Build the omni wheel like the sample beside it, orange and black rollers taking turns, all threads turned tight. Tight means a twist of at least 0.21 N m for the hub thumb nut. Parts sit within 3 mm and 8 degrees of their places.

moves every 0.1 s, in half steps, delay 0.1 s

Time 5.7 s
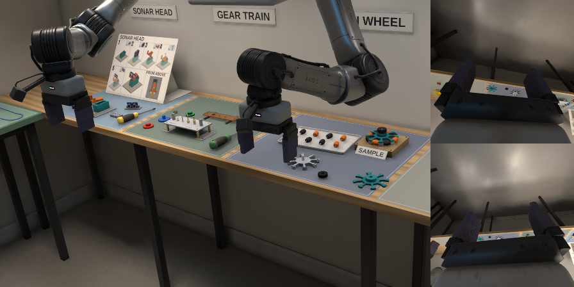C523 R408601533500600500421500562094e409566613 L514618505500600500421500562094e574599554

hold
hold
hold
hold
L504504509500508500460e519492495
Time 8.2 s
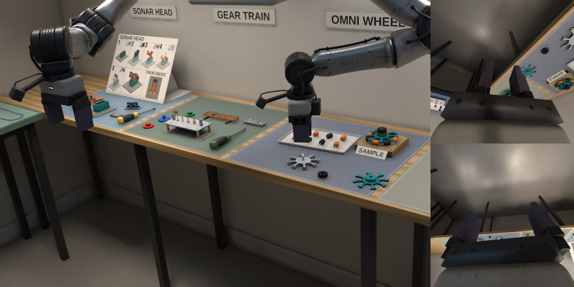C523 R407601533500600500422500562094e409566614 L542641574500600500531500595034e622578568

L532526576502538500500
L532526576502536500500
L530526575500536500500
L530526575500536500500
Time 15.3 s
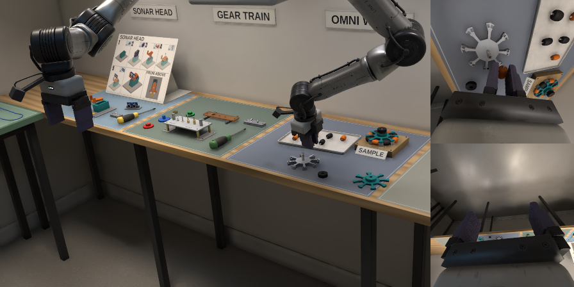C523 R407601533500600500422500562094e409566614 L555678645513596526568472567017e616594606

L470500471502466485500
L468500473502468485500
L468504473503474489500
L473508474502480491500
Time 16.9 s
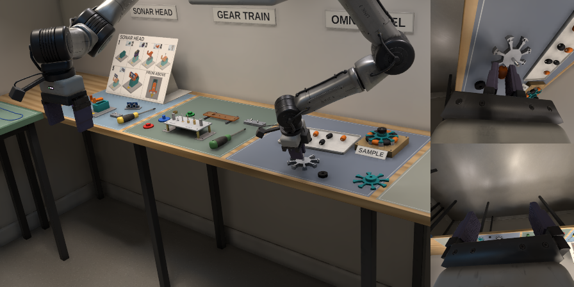C523 R407601533500600500422500562094e409566614 L545682635517593533541463583017e608600608

L500540500
L500536500
L498524500
L500516500
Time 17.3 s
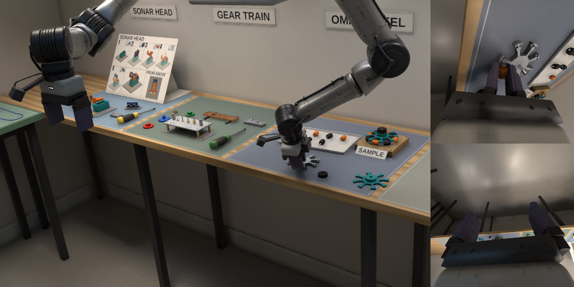C523 R407601533500600500422500562094e409566614 L545689635517593534541463583017e605602608

L500512500
hold
L500502500
hold
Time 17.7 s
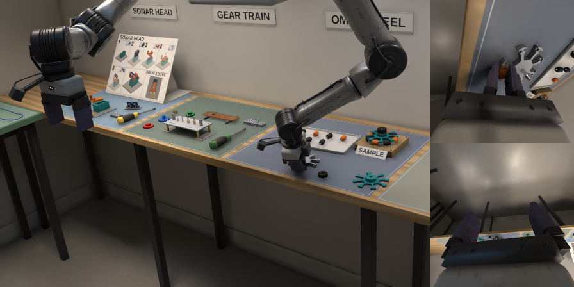C523 R407601533500600500422500562094e409566614 L545692635517593533541463583017e604603608

hold
L500500500500500500510
L500500500500500500507
hold
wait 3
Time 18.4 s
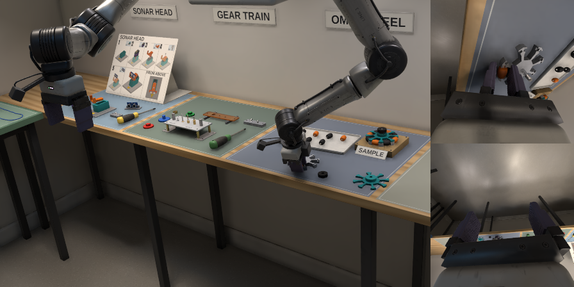C523 R407601533500600500422500562094e409566614 L545692635516593533541463583024e604603608

L500498500
L500490500
L500480500500500500510
L502470501500506502500
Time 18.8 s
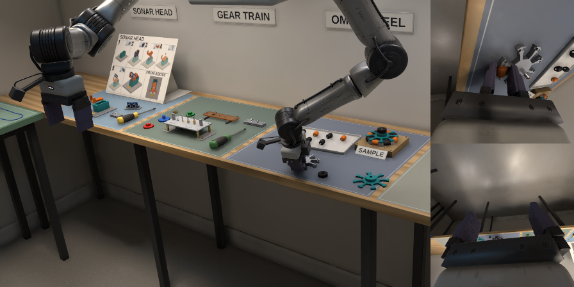C523 R407601533500600500422500562094e409566614 L545691635516593533541463583024e604602608

L503466505500512506500
L508468514499522511500
L514470521499530513500
L517476525499532513500
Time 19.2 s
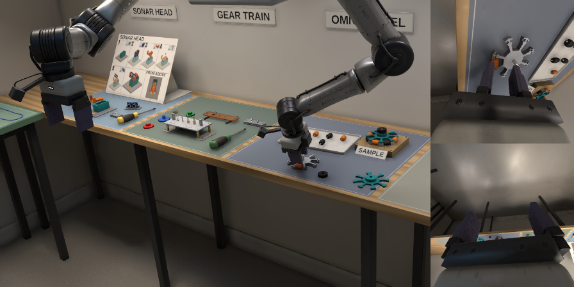C523 R407601533500600500422500562094e409566614 L546684637515594531552466578034e608600607

L517482525497534513500
L518486528497534513500
L518488530497534513500
L518490530497534513500
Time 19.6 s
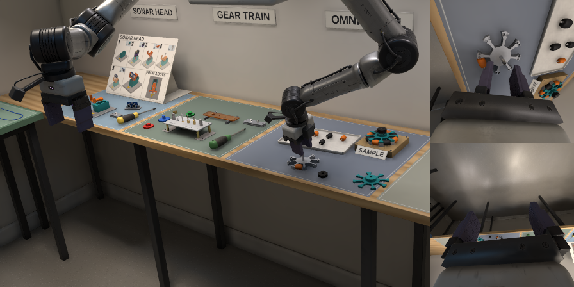C523 R407601533500600500422500562094e409566614 L550680644513596525575474560034e612597605

L518494530497534513500
L518496530497534511500
L521496532497534511500
L521496532497534511500
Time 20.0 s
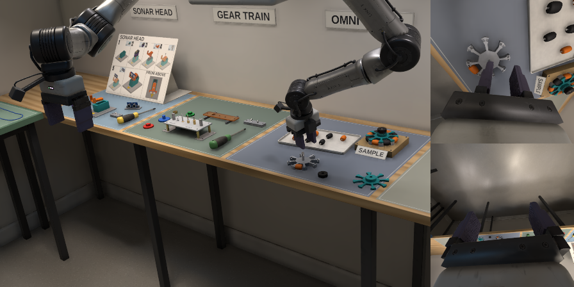C523 R407601533500600500422500562094e409566614 L554678650510598520590483540034e613596604

L521498532496536509500
L518498530496536509500
L518500530496534509500
L521500532496534507500
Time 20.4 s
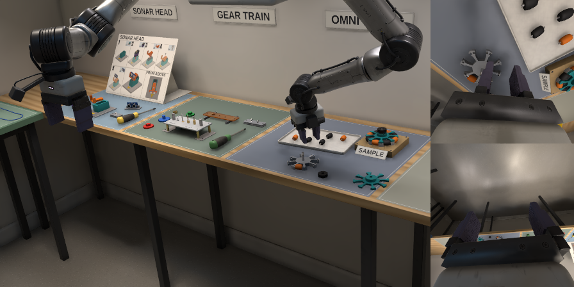C523 R407601533500600500422500562094e409566614 L559678657507599515598491515034e613596605

L521500532496536507500
L519500532494536508500
L518500530494534508500
L519500532496534507500
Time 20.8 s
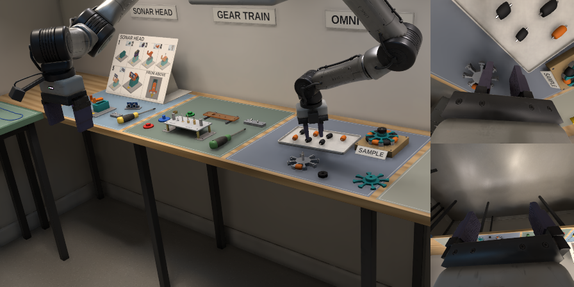C523 R407601533500600500422500562094e409566614 L562678663505599510600496492034e613597607

L520500530495536505500
L521500532493536506500
L521500532493536506500
L521502532495534503500
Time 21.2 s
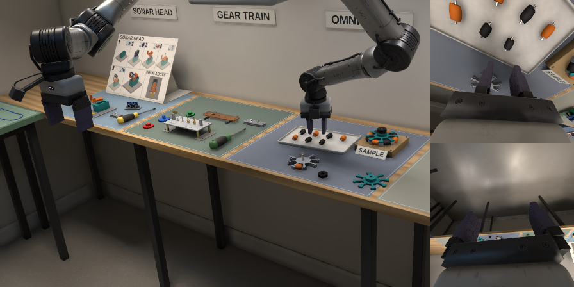C523 R407601533500600500422500562094e409566614 L567678670502600504594499466034e612597609

L518504528495532503500
L515508525495524503500
L511510518496516501500
L506508509
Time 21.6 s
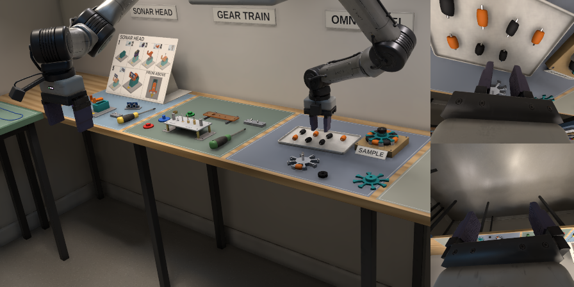C523 R407601533500600500422500562094e409566614 L570680676500600500585500447034e609599613

hold
hold
hold
hold
L500510500
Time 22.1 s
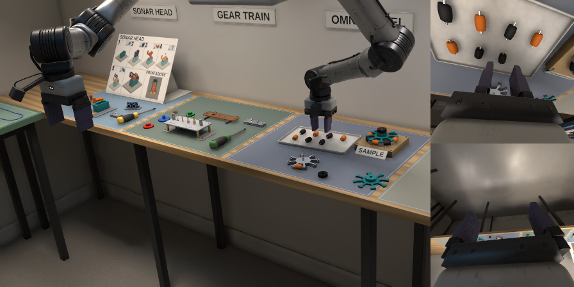C523 R407601533500600500422500562094e409566614 L571680676500600500584499446034e609599613

L502524500500502500500
L500540500
L500550500
L500542500
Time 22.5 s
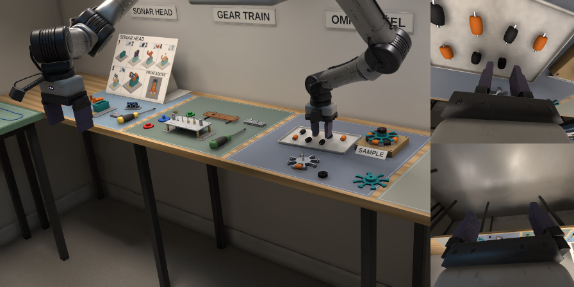C523 R407601533500600500422500562094e409566614 L571688676500600499584499446034e606601615

L500526500
L500512500
hold
hold
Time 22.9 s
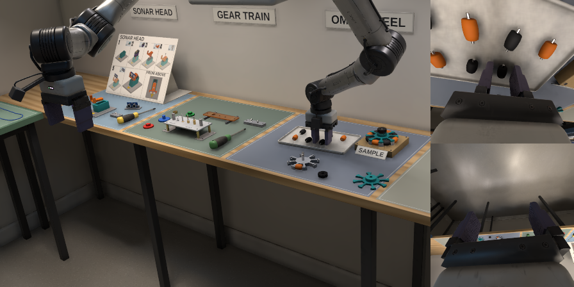C523 R407601533500600500422500562094e409566614 L571691676500600500584499446034e604602615

L500500500500500500478
hold
hold
hold
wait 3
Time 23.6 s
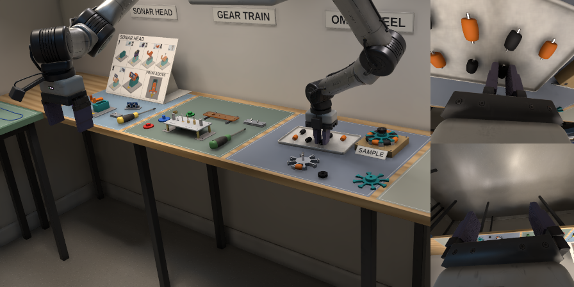C523 R407601533500600500422500562094e409566614 L571691676500600500584499446017e604602615

hold
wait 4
L500488500502502501500
L500474498502504501500
L497458486505512503500
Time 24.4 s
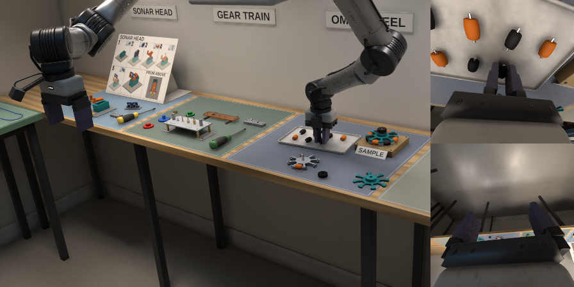C523 R407601533500600500422500562094e409566614 L571689676500600501583501444017e605601614

L489448474509520504500
L480456454514526507500
L474470439517530508500
L469482429517532510500
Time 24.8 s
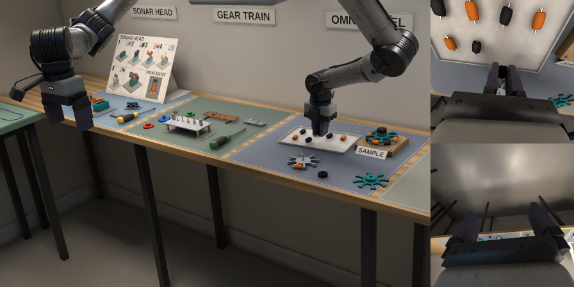C523 R407601533500600500422500562094e409566614 L567680667496599510572510431017e609599600

L469490427517534510500
L469496429518532512500
L469498429516532514500
L469498427514532515500
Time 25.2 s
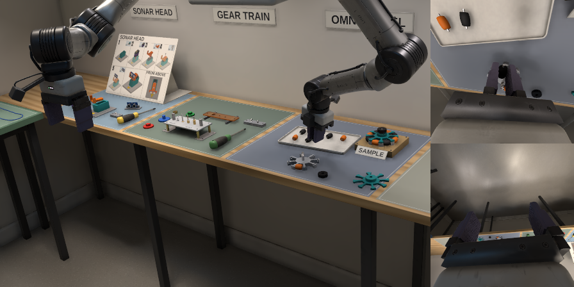C523 R407601533500600500422500562094e409566614 L560678652492597524552525418017e606598580

L469500427514530515500
L472504431514526513500
L475508436511520510500
L483514457506510507500
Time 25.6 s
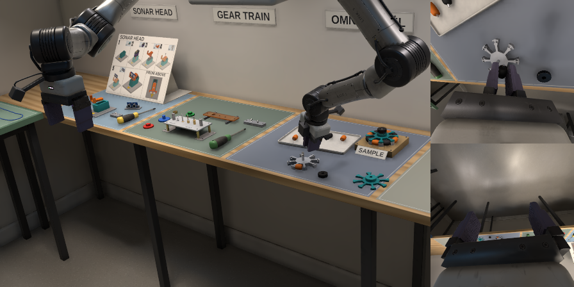C523 R407601533500600500422500562094e409566614 L554679637488593535532537413017e601594564

L491520482
L500514498500500500500
hold
L500500498
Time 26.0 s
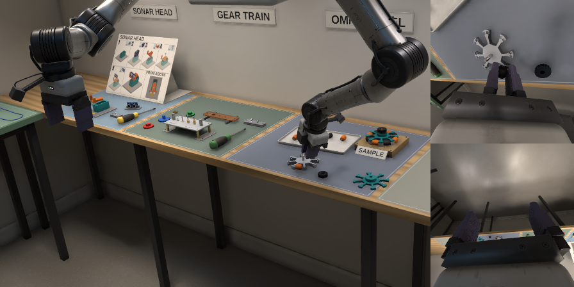C523 R407601533500600500422500562094e409566614 L553682634488593535531538413017e599594562

hold
hold
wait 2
L500508500
L498518500500502500500
